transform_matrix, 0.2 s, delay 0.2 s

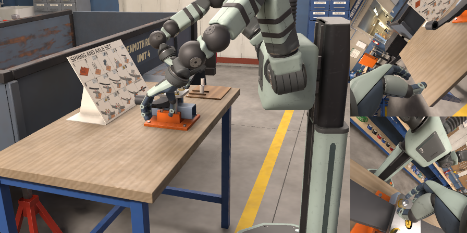R 420 -125 942, -3 2 -100, -84 54 3, 17, tips 13 18 104, 13 60 105, 6 37 62, -9 34 55. L 433 380 998, 0 -1 -100, -97 25 0, 40, tips 37 -22 103, 17 -75 105, 6 -75 107, -11 -74 102. Base. Camera 278 1467 1388, 10 -94 -34, -99 -10 -3
right matrix: -0.545 -0.838 -0.026 0.420 -0.838 0.545 0.022 -0.125 -0.004 0.034 -0.999 0.942; gripper: 0.017; thumb: 0.013 0.018 0.104; index: 0.013 0.060 0.105; middle: 0.006 0.037 0.062; ring: -0.009 0.034 0.055
left matrix: -0.251 -0.968 0.001 0.433 -0.968 0.251 -0.005 0.380 0.005 -0.002 -1.000 0.998; gripper: 0.040; thumb: 0.037 -0.022 0.103; index: 0.017 -0.075 0.105; middle: 0.006 -0.075 0.107; ring: -0.011 -0.074 0.102
base: 0.000 0.000 0.000

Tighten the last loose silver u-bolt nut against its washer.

right matrix: -0.551 -0.834 -0.034 0.420 -0.834 0.551 0.017 -0.126 0.005 0.037 -0.999 0.940; gripper: 0.010; thumb: 0.013 0.024 0.105; index: 0.013 0.054 0.105; ring: -0.009 0.033 0.055
left matrix: -0.251 -0.968 0.002 0.433 -0.968 0.251 -0.004 0.380 0.004 -0.003 -1.000 0.998; index: 0.016 -0.074 0.105; middle: 0.006 -0.074 0.107; ring: -0.011 -0.075 0.103
